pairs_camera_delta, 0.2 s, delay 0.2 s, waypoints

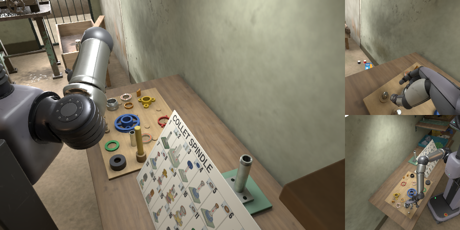R -353 -104 1156, -26 51 82, 76 -41 50, 17, tips 13 19 104, 13 60 105, 5 36 62, -9 34 56. Base. Camera 730, -1 -78 -62

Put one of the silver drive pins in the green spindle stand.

position x=+1 y=+3 z=+2 rotation rx=+0.3 ry=+0.1 rz=-0.1 thumb thumb_x=+0 thumb_y=+0 thumb_z=+0 index index_x=+0 index_y=+0 index_z=+0 middle middle_x=+1 middle_y=+0 middle_z=+0 ring ring_x=+0 ring_y=+0 ring_z=-2 | base forward=+0 left=+0 turn_left=+0.0
